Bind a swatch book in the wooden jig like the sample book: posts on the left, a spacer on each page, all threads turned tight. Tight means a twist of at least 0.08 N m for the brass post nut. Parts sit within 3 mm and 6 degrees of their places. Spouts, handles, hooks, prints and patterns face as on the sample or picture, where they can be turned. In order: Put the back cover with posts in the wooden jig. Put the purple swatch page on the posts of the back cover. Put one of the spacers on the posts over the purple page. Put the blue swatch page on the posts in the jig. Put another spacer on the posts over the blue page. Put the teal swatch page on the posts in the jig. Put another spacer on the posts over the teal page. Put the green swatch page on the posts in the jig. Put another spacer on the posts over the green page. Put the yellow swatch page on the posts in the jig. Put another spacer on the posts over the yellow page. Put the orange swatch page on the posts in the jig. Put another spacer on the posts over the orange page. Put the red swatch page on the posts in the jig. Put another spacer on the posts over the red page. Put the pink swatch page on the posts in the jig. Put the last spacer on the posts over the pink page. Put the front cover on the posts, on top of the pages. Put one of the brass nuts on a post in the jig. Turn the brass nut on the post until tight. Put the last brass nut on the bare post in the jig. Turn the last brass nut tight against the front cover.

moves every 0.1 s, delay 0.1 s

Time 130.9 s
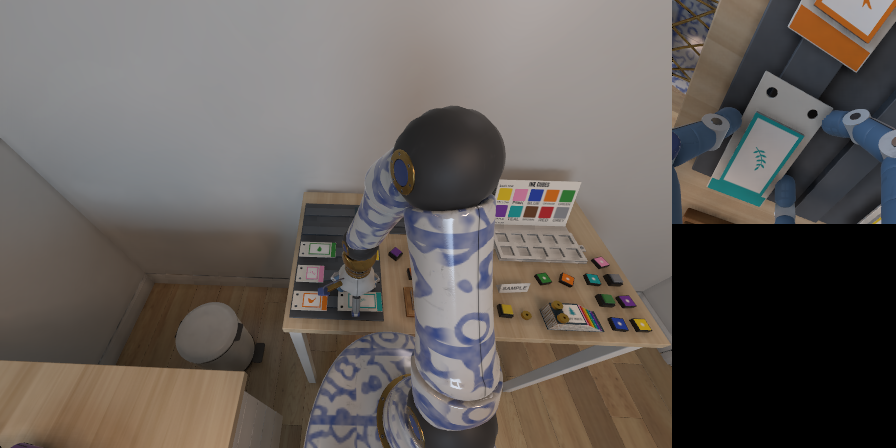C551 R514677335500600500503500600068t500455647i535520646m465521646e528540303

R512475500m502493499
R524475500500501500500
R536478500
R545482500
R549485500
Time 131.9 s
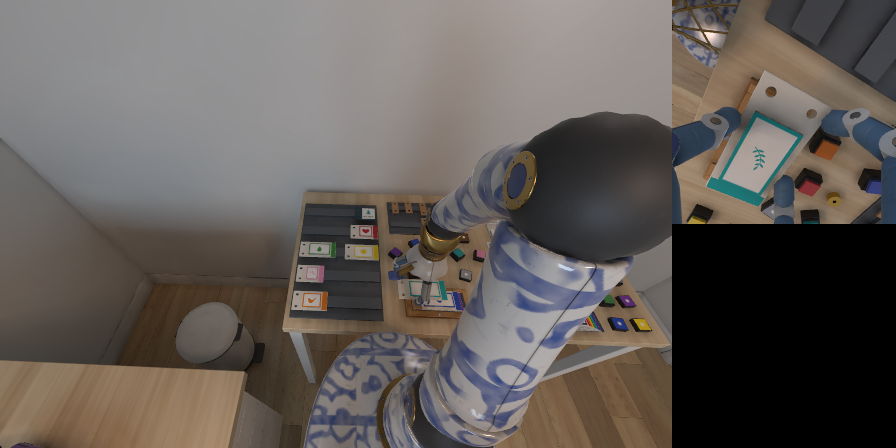C551 R557661336499600500505500600068t500455647i535520646m464521646e547533288

R525507500
R514510500
R505511500
hold
hold
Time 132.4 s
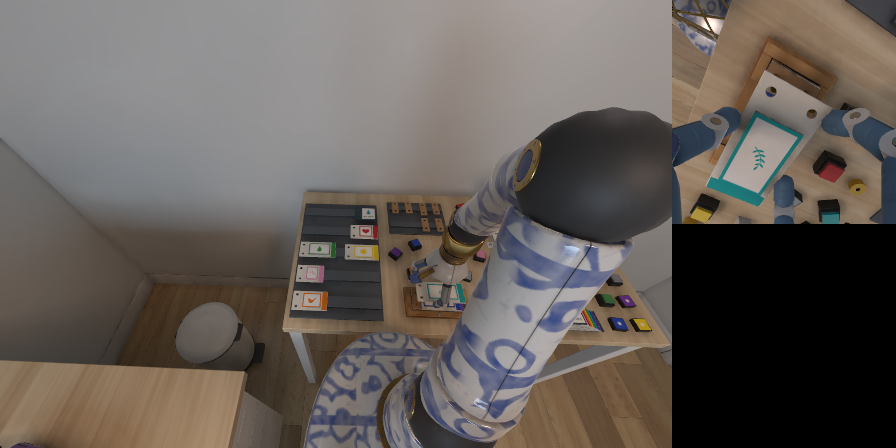C551 R564665336500600500505500600068t500455647i535520646m464521646e550535293

R500500500
hold
hold
R500502501
R500503502
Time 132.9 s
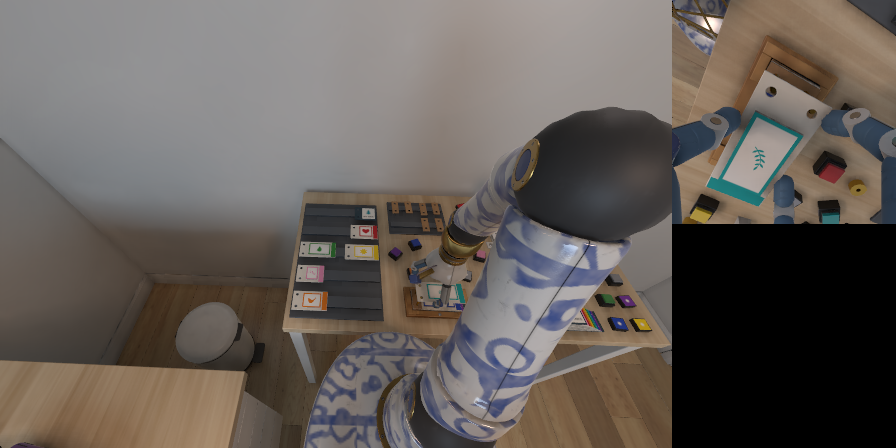C551 R564666336500600500505500600068t500455647i535520646m464521646e550535293

R500504502500499500500
R500505500
R500506500
R500509500
R500514500
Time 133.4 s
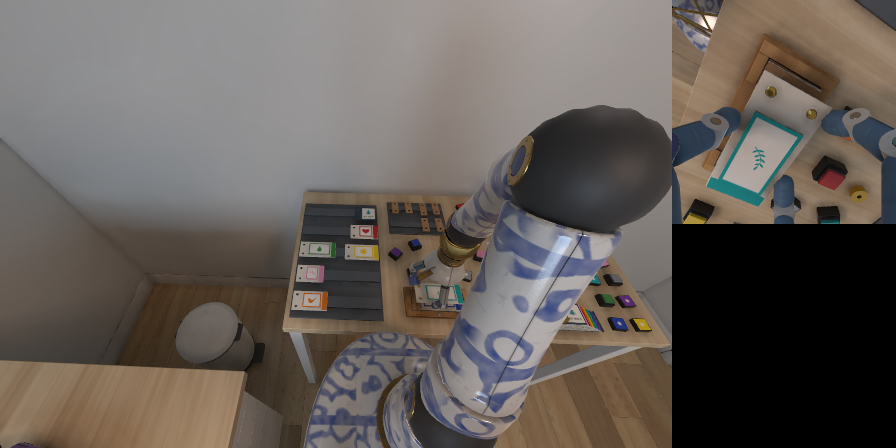C551 R564669336500600500504500600068t500455647i535520646m464521646e551536297

R500517500
R500516500
R500512500
R500506500
hold
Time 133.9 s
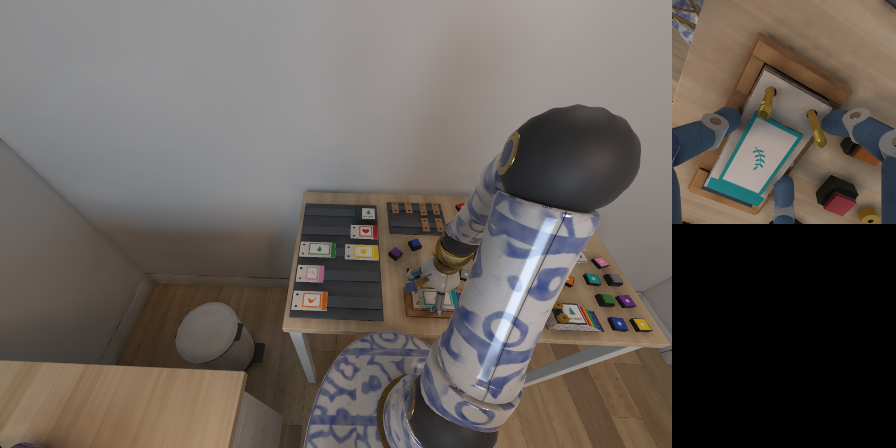C551 R564677336500600500504500600068t500455647i535520646m464520646e553540303

hold
Rt500506499i500496500m502496500
Rt500502500i500499500m501499500
Rt500499500i501500500m499500500
Rt500499500i501501500m499501500
Rt500498500i502501500m498501500
Rt500498500i502501500m497501500
Rt500497500i503501500m497501500
Rt500499500i504502500m496502500
R500499500t500501500i504502500
R500493500
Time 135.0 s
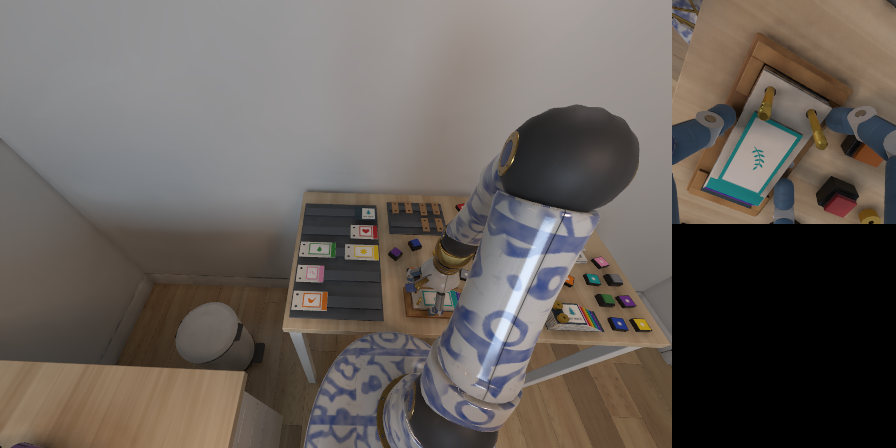C551 R564676336500600500504500600078t500451647i540523646m460523646e553540303

R500485500
R500476499
R500469500
R500470502
R501477505
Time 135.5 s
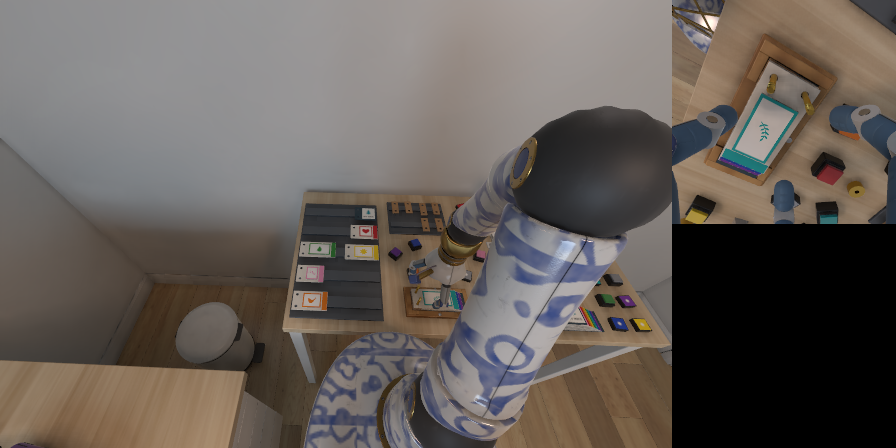C551 R564663337500600500504500600079t500452647i541524646m459524646e549534292

R504486514500497502500
R508494525501494503500
R512501537501491504500
R514504545501488506500
R515506550502487507500
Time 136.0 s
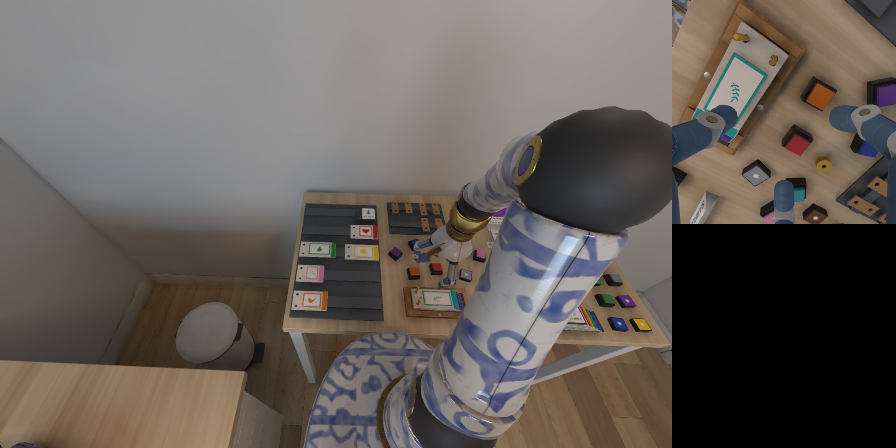C551 R569660353493600500491499600079t500452647i541524646m459524646e555538299

R516507551503486506500
R515506551503486506500
R515506551503486507500
R515507551504486507500
R515508550504487506500
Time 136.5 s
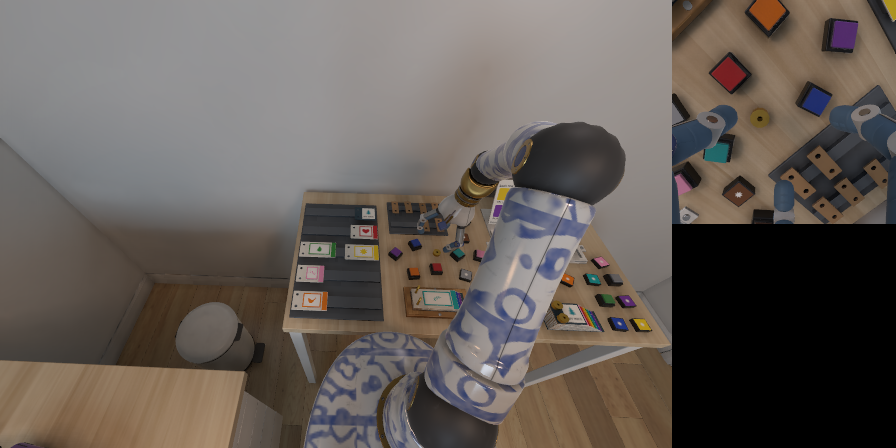C551 R576664381480598501465492593079t500452647i541524646m459524646e568555317

R513509544503489505500
R511510536502492503500
R507511525
R503510514501499500500
R501506505501500500500
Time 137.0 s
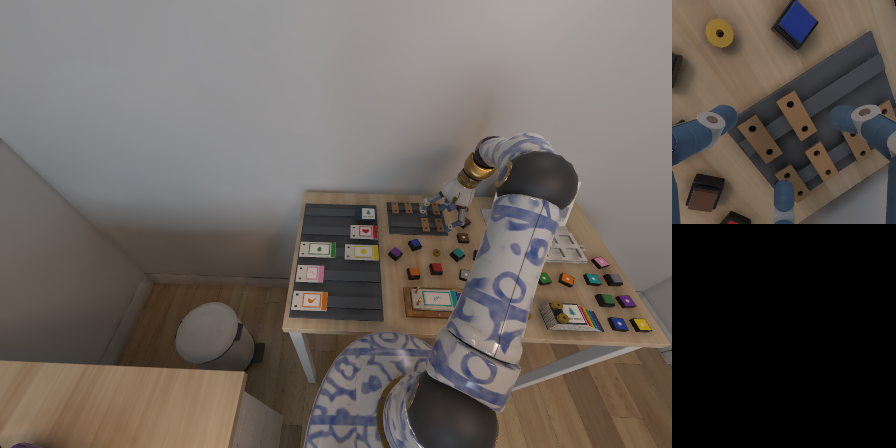C551 R581669398474597500454488588079t500452647i541524646m459524646e574572329

R501502501
hold
hold
R500507500t500503500i498499500m502499500
R500514500t500505500i496498500m504498500
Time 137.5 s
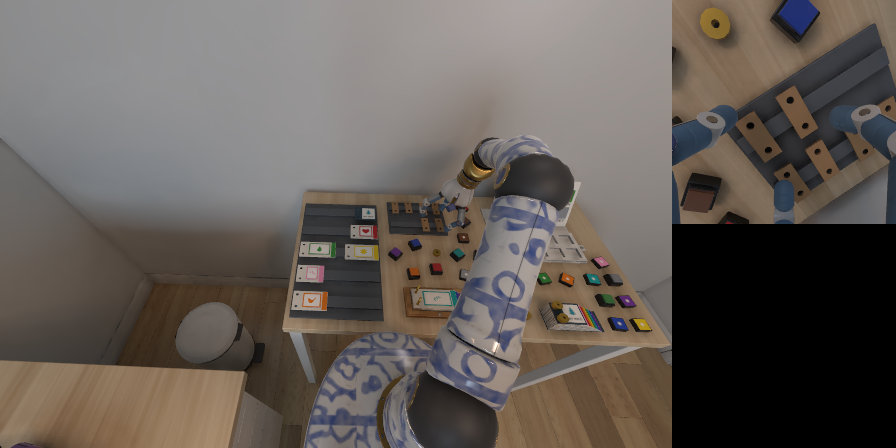C551 R581671398474597501455487588079t500452647i541524646m459524646e575573329

R500515500t500501500i499500500m501499500
R500514500501500500500t500504500i494497500m506497500
R500512500t500502500i498499500m502499500
R500508500t500504500i496498500m504498500
R500504500t500501500i501500500m499500500
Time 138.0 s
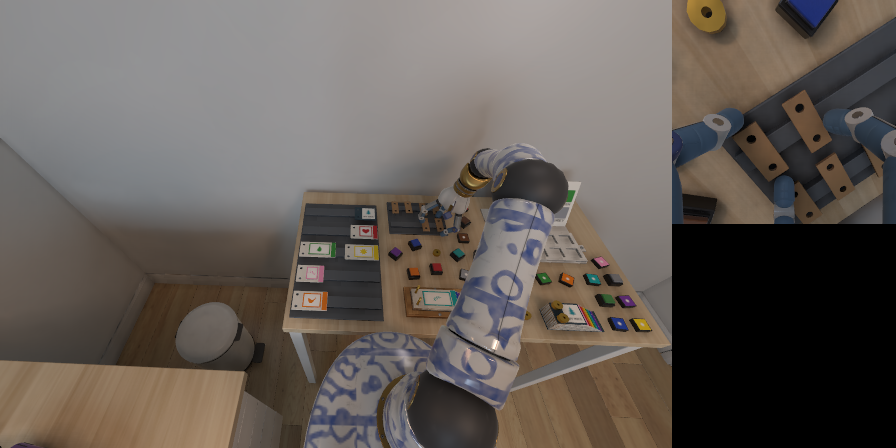C551 R581678398474597501455487588068t500457647i536521646m464521646e576576330

hold
Rt500499500
hold
hold
hold
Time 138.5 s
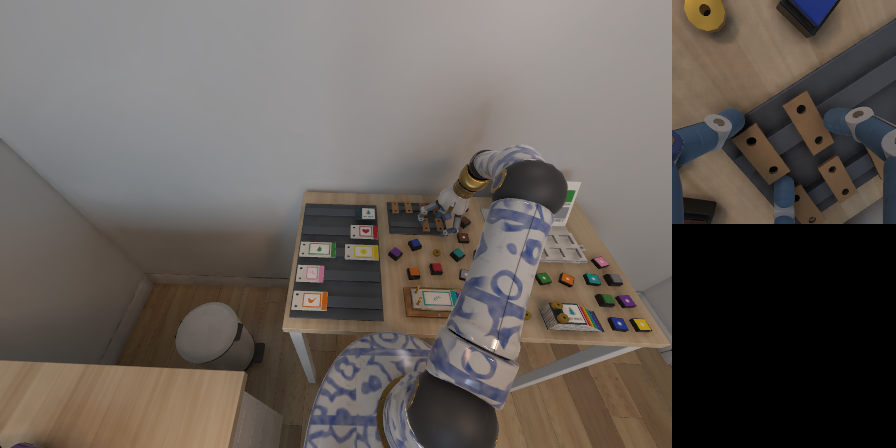C551 R581678398474597502455487588069t500457647i537521646m464521646e576576331

hold
Rt500505500i496498500m503498500
Rm504498500
R500501500t500505500i496498500
Rt500506500i496498500m504498500
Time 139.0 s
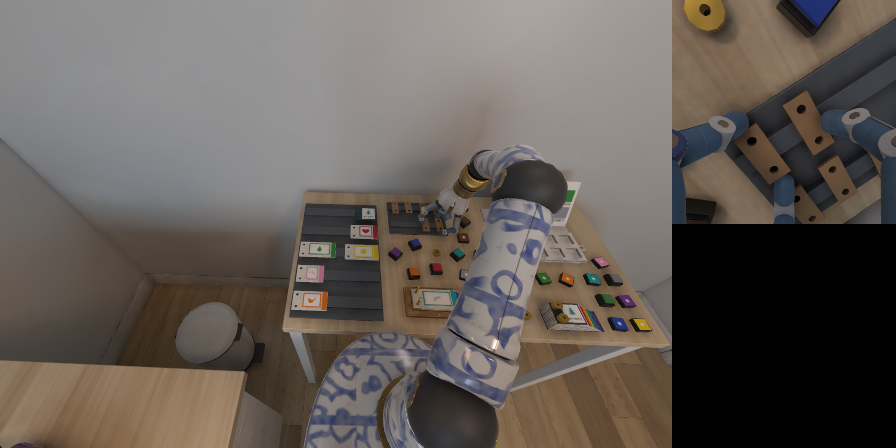C551 R581678399474597502455487588062t500461647i534520646m466520646e576576331

Rt500500499i496498500m499500500
Rt500502499i499500500m501499500
Rt500505499i496498499m505496499
Rt500506499i496498499
Rm505495499
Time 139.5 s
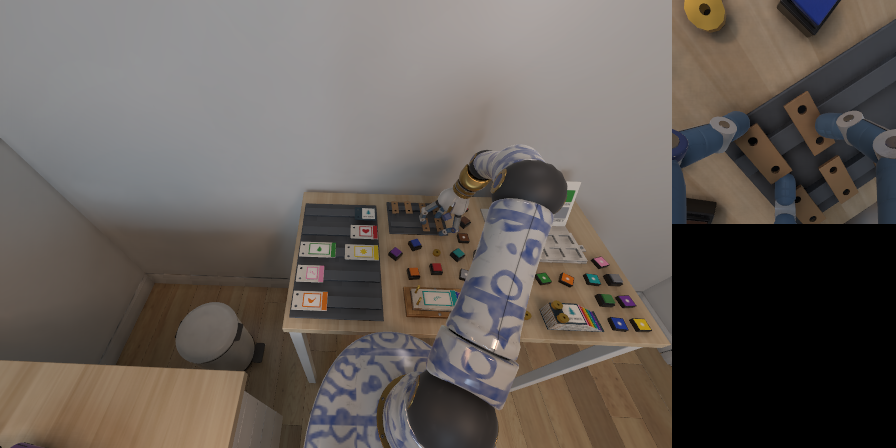C551 R581678398474597502455487588057t500462647i529517646m468521646e576576331

hold
Rt500505499i499499500
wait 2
R500493500
R500486499
R499480497
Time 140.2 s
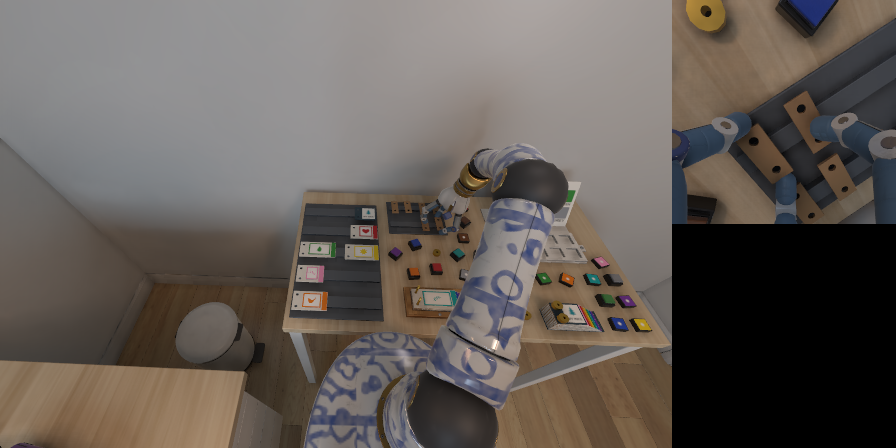C551 R581675398474597502455486588055t500463647i527516645m468521646e576574330

R496476492
R491477481
R486481470499501500500
R482486461m504493499
R479490456500501501500
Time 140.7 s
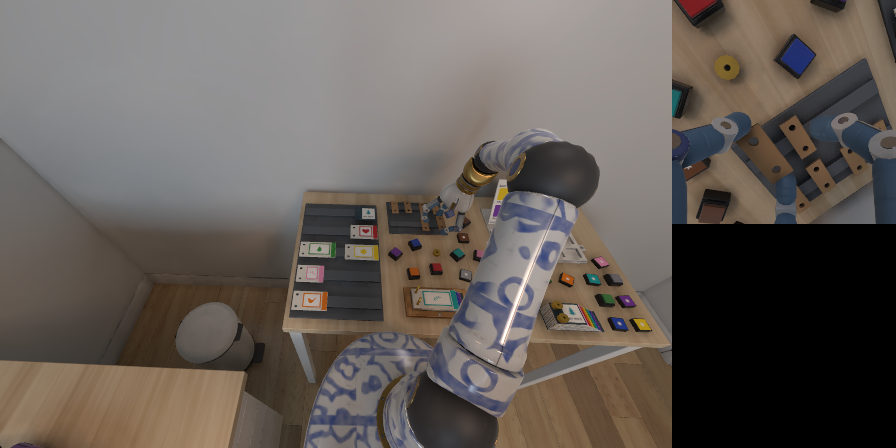C551 R576665386475597502455487588055t500463647i527516645m468521646e572559320

R478492452
R478492452
R478492453499500500500
R478493453498501500500
R478494452
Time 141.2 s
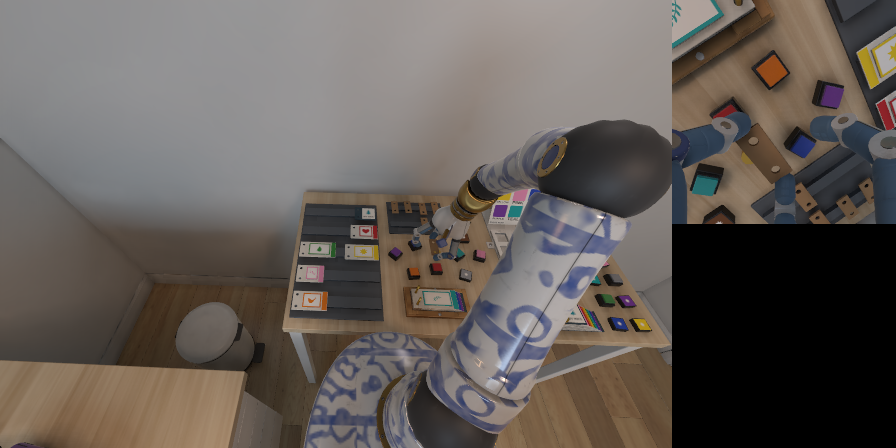C551 R563660359475597502457487589055t500463647i527516645m467520646e564542302

R478496453499500501500
R478498454
R480500459499501501500
R484503468
R490506477
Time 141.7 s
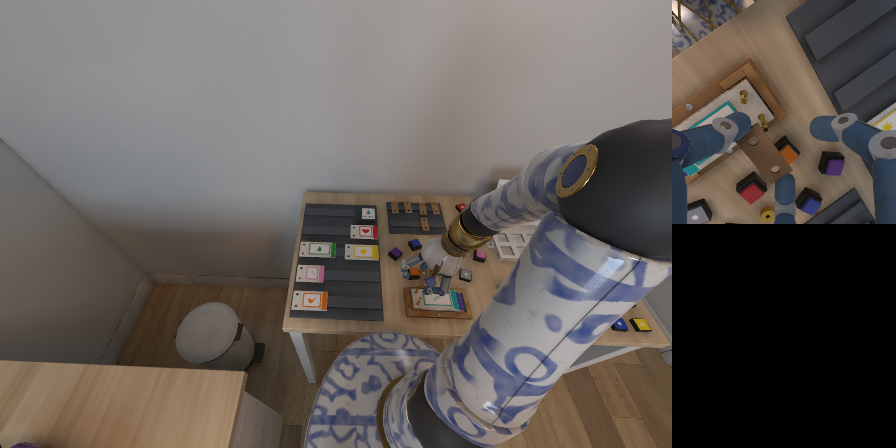C551 R553660336474597503458487590055t500463647i527516645m467520646e556534288

R495509488
R498511496
R500507500
R500502500
hold
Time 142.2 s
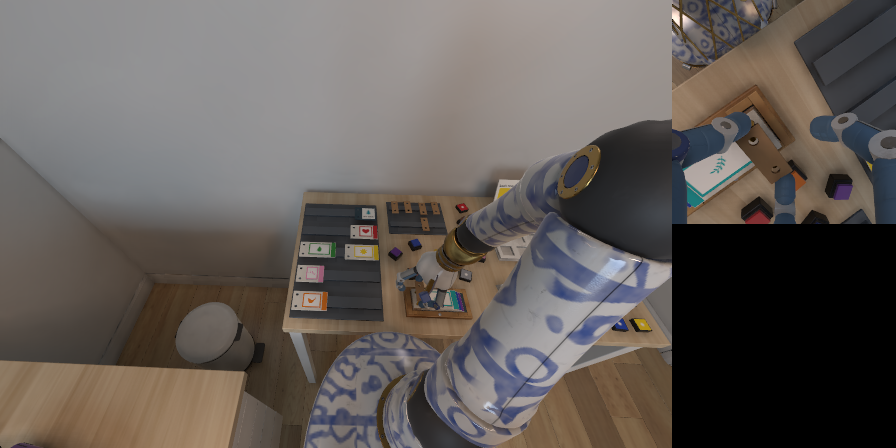C551 R551664333474597502458487590055t500463647i527516645m467520646e557535289

hold
R500502500500499500500
R500503500
R501504501500499499500
R501505501
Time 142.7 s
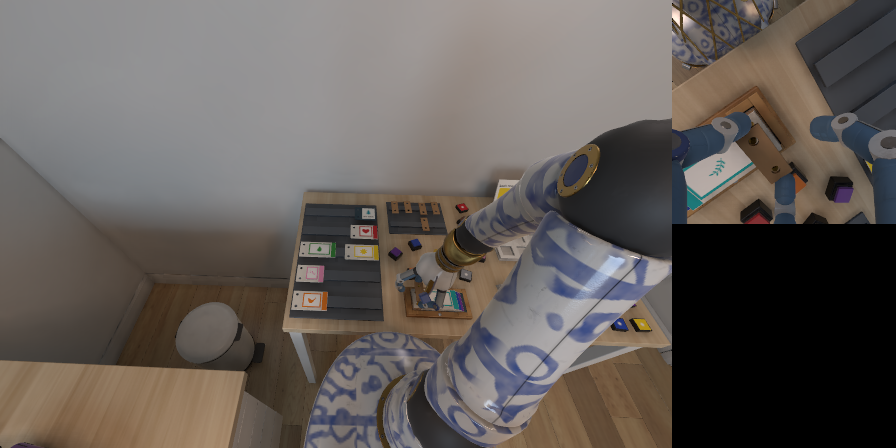C551 R551665333474597502457487589055t500463647i527516645m467520646e558535290

R500507500
R500509499
R500513500
R500516500
R500514500
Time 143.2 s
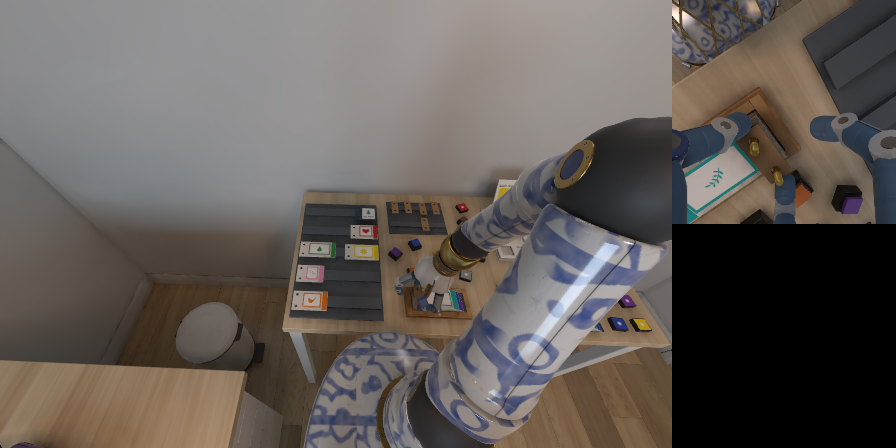C551 R551672333475597501457487589055t500463647i527516645m467520646e562538296

R500509500
R500505500500500500500
hold
hold
hold
Rt500502500m503497499
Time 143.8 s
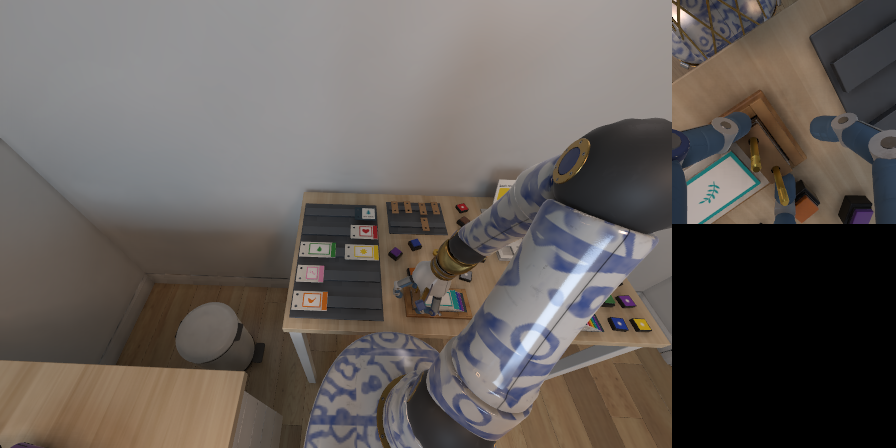C551 R551674333475597501457487589055t500463647i527516645m467520646e564540298

Rt500499500m501500500
Ri501501500m499500500
Rt500499500i502501500m498501500
Rt500498500i503502500m497501500
Rt500497500i503502500m497501500
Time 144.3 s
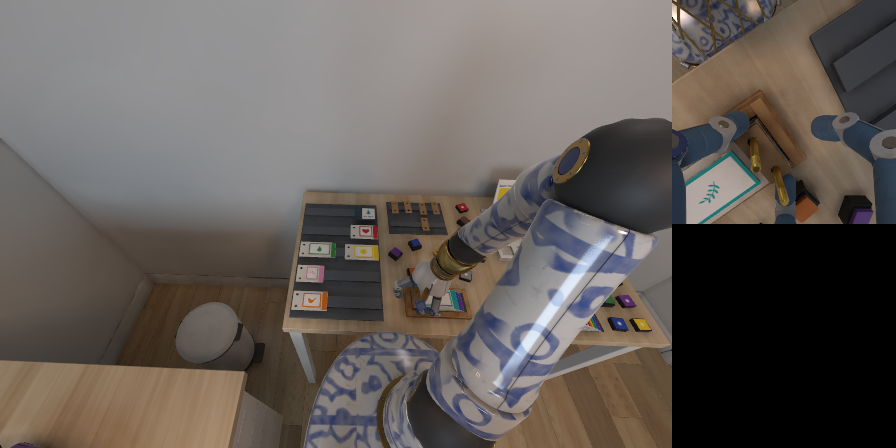C551 R551674333475597501457487589059t500461647i529517646m466521647e564540298

Rt500492500i510506501m493503500
Rt500492500i511506501m493503500
Rm495502500
Ri505503500
hold
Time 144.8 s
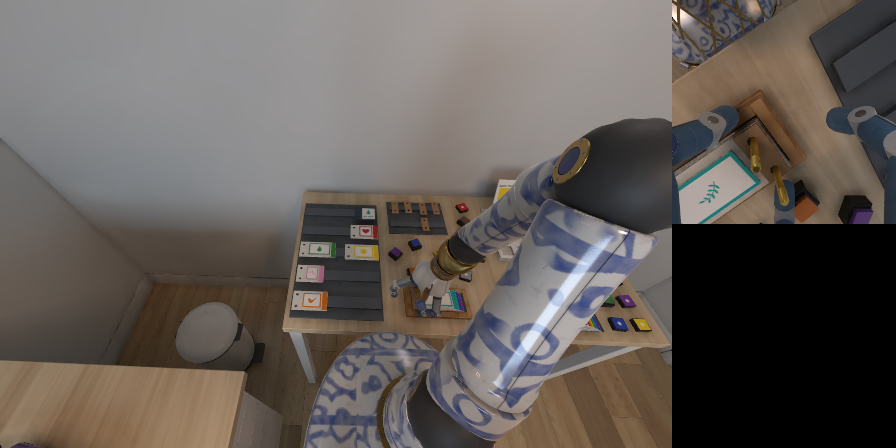C551 R551674333475597501457487589079t500452647i540523646m459524647e564540298

hold
R500496500
R500489500
R500481500i501500500
R500473500
R498471501
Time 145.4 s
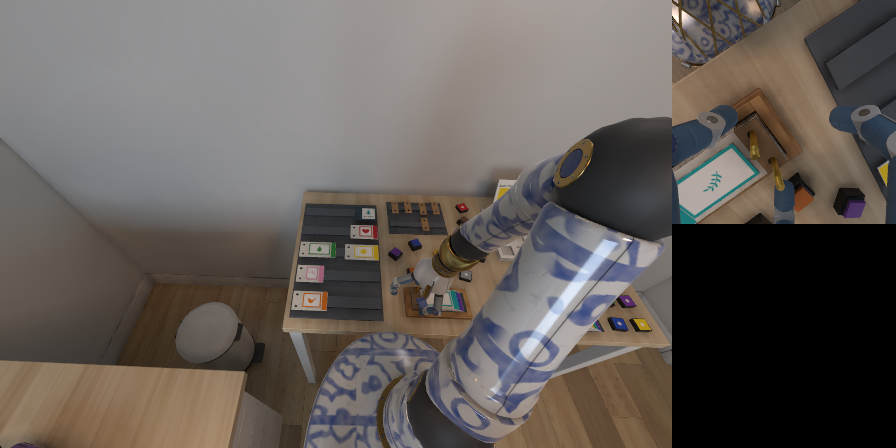C551 R551668333475597501457487589079t500452647i541524646m459524647e558535291

R495477503
R488486508499501500500
R478495514499504498500
R469501521499507497500
R461504526499509496500
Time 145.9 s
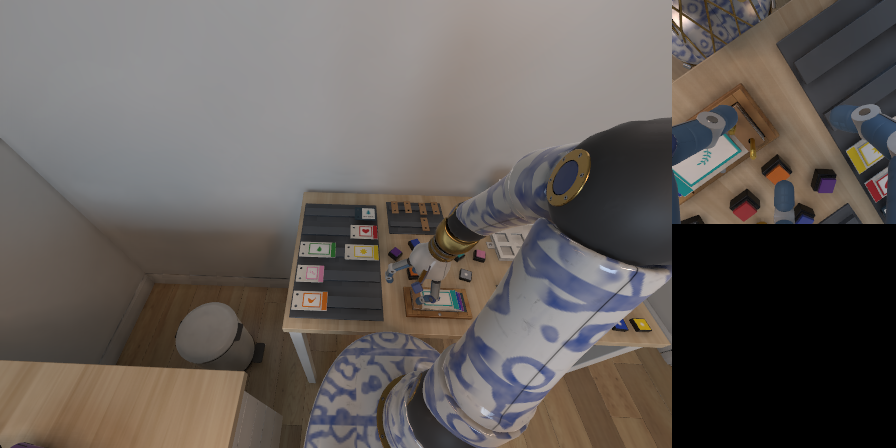C551 R544660338477597501460489591080t500452647i541524646m459524647e552534289

R456506529499510495500
R455506530499511495500
R455506530499511495500
R454506530499511495500
R454506530499511495500
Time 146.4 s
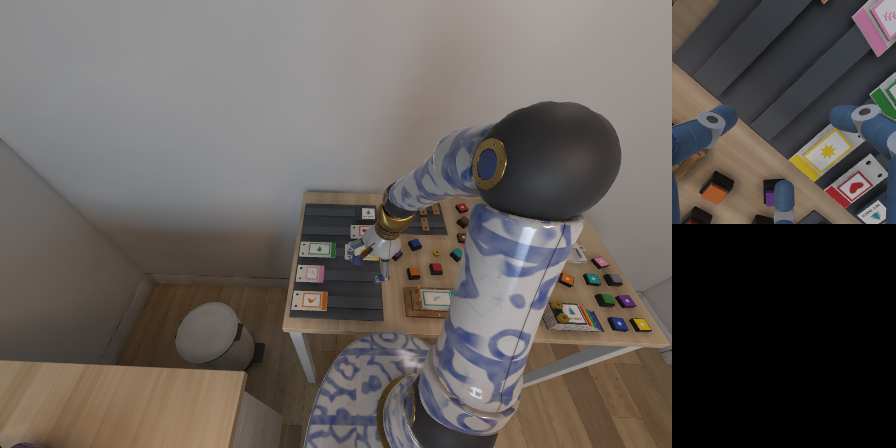C551 R519663354487599501478496597080t500452647i541524646m459524647e539539303

R454506530499511495500
R455506530499510495500
R456506529499510496500
R460507527500509496500
R464508524500508497500
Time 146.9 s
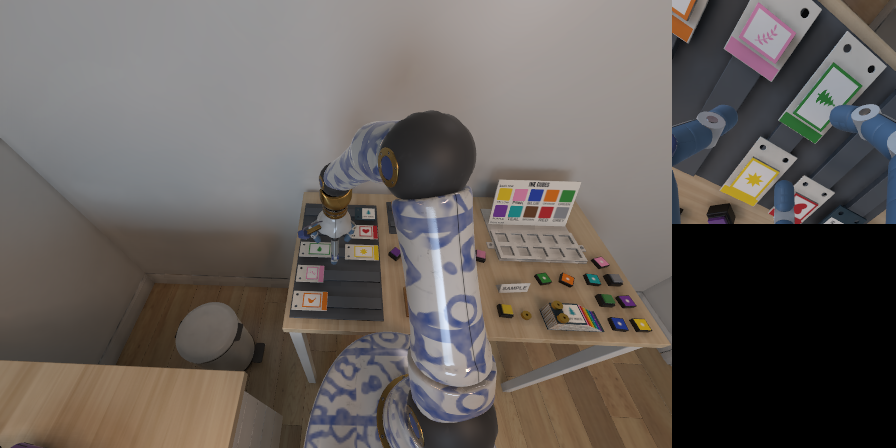C551 R494667370497600499497500600080t500452647i542524646m459524647e521551316

R473509517500505498500
R485509511
R493507506
hold
R500500500
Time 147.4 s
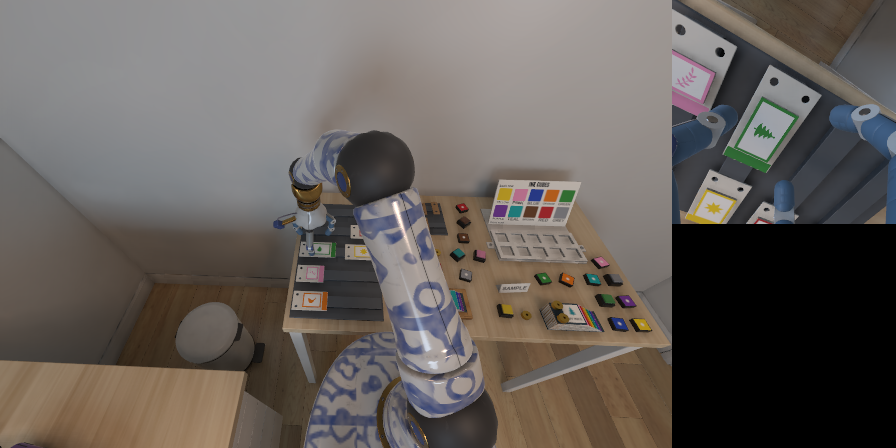C551 R484671377500600499503501600080t500452647i542524646m459524647e514558321

hold
hold
R501507499t500498500i502502500m498501500
R502514498501500500500
R502516499m498501500
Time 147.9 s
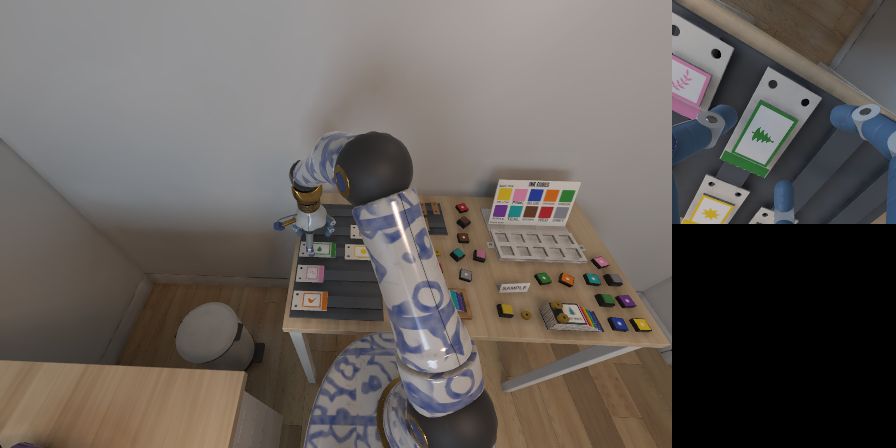C551 R484674376500600500503500600082t500450647i543525646m458525647e514559321

R502514500
R501511500
R500508500
R500504500
hold
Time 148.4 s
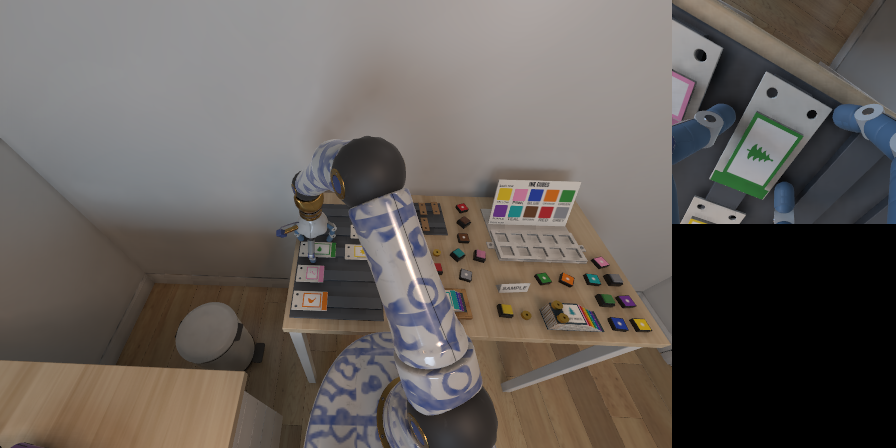C551 R485680376500600500503500600084t500450647i543525646m457525647e513561324

hold
Rt500503500i498498500m502498500
Rt500508500i493495500m507496500
Rt500512500i490494500m510494500
Rt500503500i496498500m504498500
R500501500t500505499i494496499m506496499
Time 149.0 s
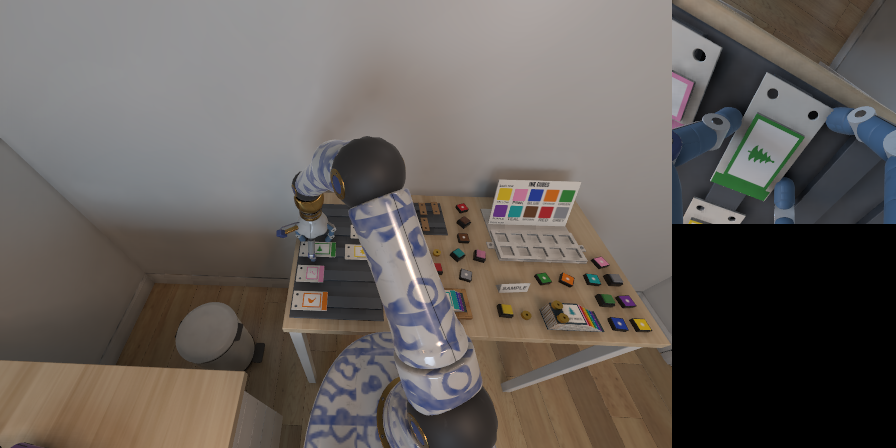C551 R485680376500600500503500600072t500456647i537523647m463523647e513561324

Ri496496499
Rt500508499i494494499m506494499
hold
Rm504494499
Ri497495499
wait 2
R500493499i498495499m502494499
R501485499
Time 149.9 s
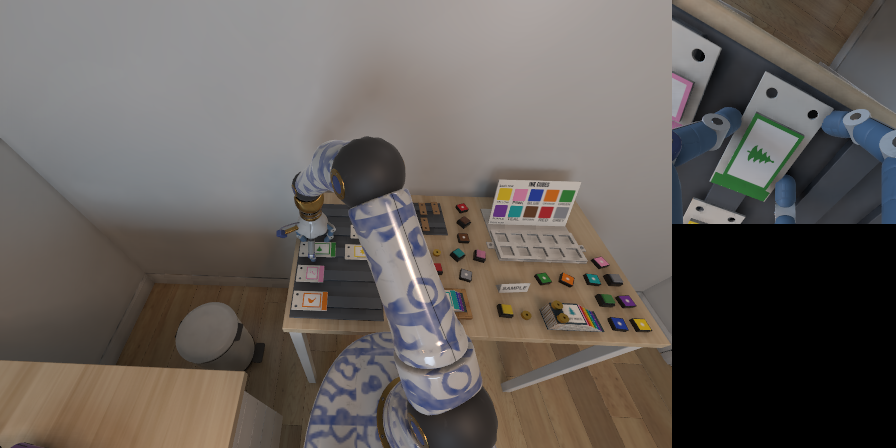C551 R485680376500600500503500600068t500456647i534521646m465522646e513561323

R505479497
R512477494i499495500
R524480488
R534485482
R542489478
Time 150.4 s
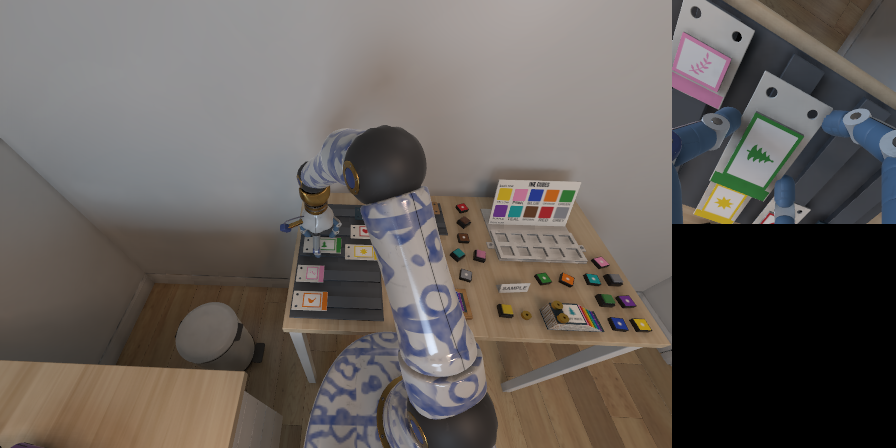C551 R493669372500600501503499600068t500455647i535521646m465521646e521551316

R546492476499501500500
R548493475
R547493475
R547493475
R547494475
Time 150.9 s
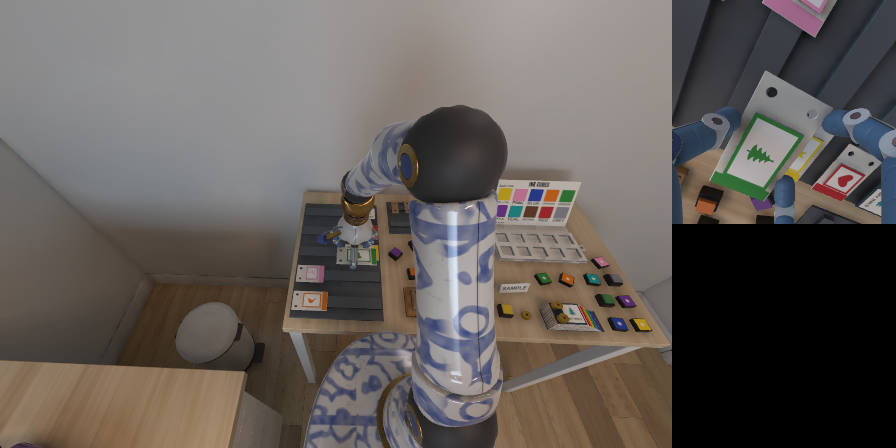C551 R518664359499600501504499600068t500455647i535521646m465521646e534540305

R548494475499501499500
R548493475
R547495476
R547496476
R546498476499501500500
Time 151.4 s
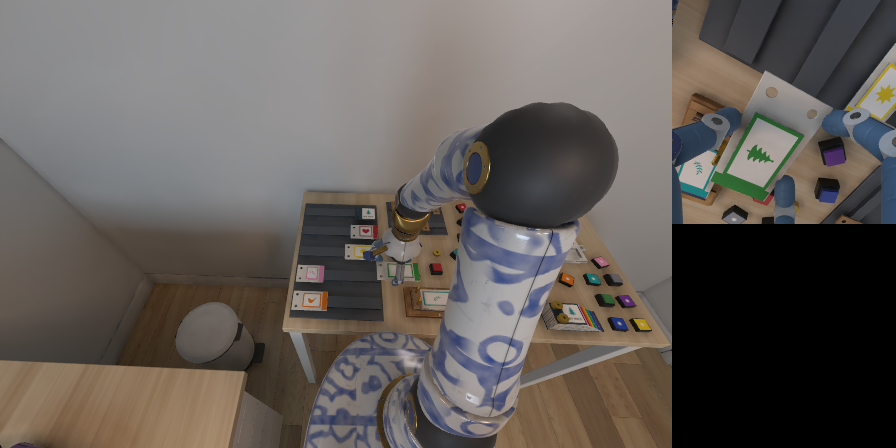C551 R545661346500600501505499600068t500455647i535521646m465521646e544534293

R542500478
R534503483
R524506488
R513509493
R505511497
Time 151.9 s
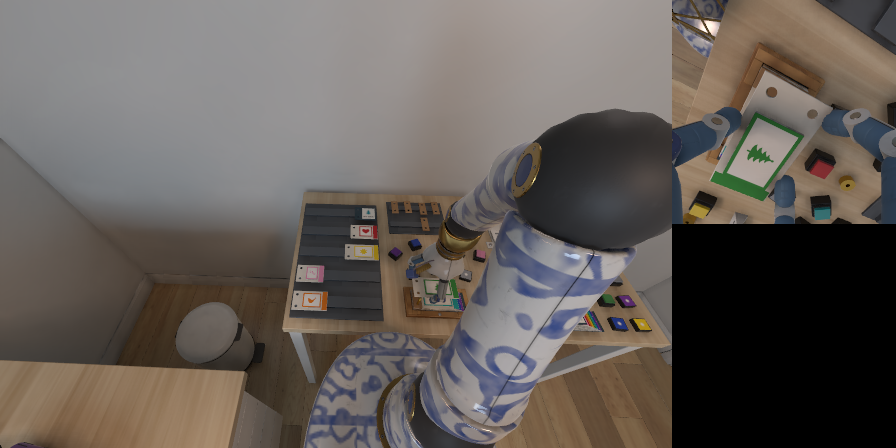C551 R564663336499600500505500600068t500455647i535521646m465521646e549534291

R501507500
hold
hold
R500501500
R500503500
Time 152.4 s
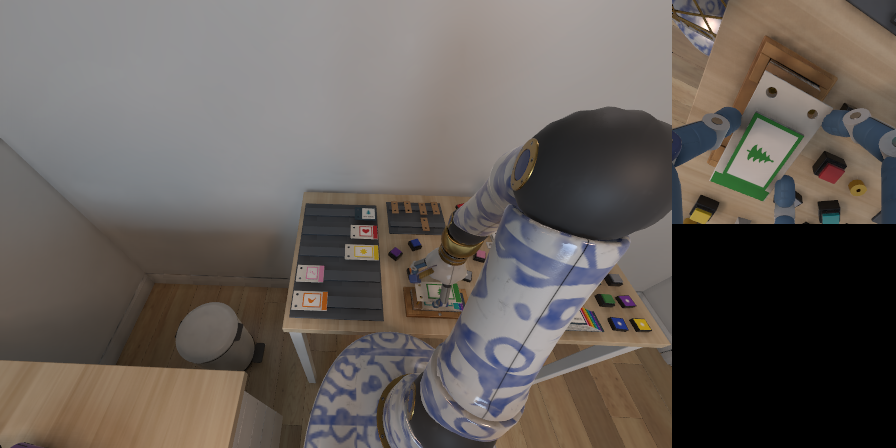C551 R564666336500600500505500600068t500455647i535521646m465521646e550535293

R499504500
R499505500
R500506500
R501508500
R500512500
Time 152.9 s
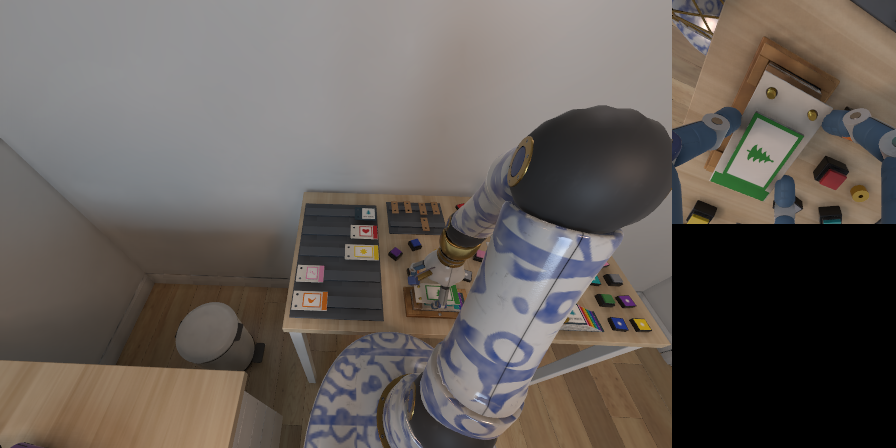C551 R564669336500600500505500600068t500455647i535521646m465521646e551536296

R500514500
R500513500
R500510500
R500505500
hold
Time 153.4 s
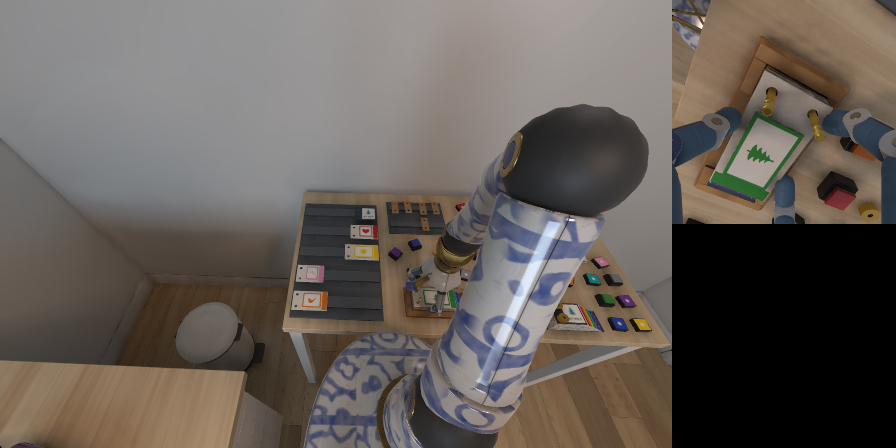C551 R564675336500600500506500600068t500455647i535521646m465521646e552539302

hold
Rt500506499i499496500m501496500
R500500500t500502500i500499500m500498500
Rt500499500i501500500m499500500
Rt500499500i501501500m499501500
Rt500498500i502501500m498501500
Rt500498500i503501500m498501500
Rt500497500i503502500m497501500
Rt500498500i504502500m496502500
Rt500500499m497501500
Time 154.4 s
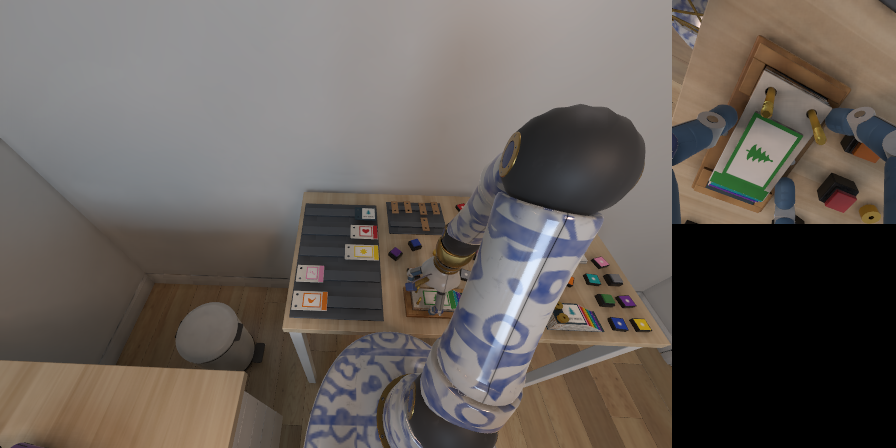C551 R564675336500600500506500600077t500451647i539523647m461523646e553539302

hold
R500499500t500501500m499500500
R500494500i501500500m499500500
R500487500
R500478500
R500471500
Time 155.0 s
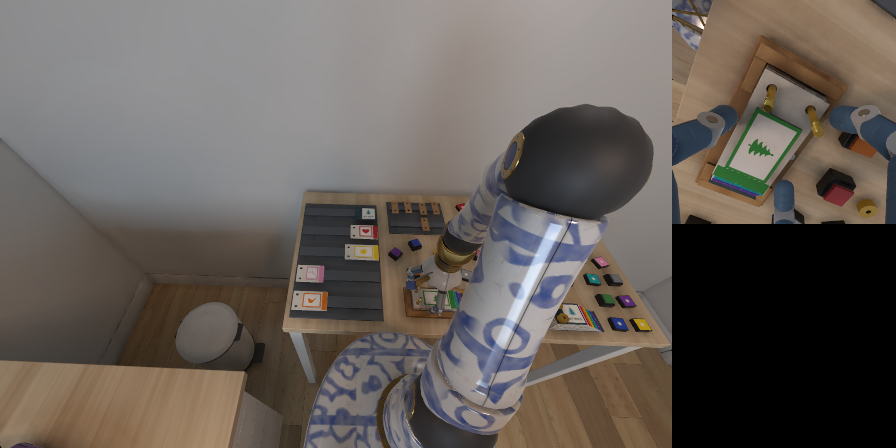C551 R564671336500600500505500600079t500452647i541524646m459524646e551536297

R500472501
R499479504500499500500
R497487514500498501500
R496493524500496502500
R494499535500493503500
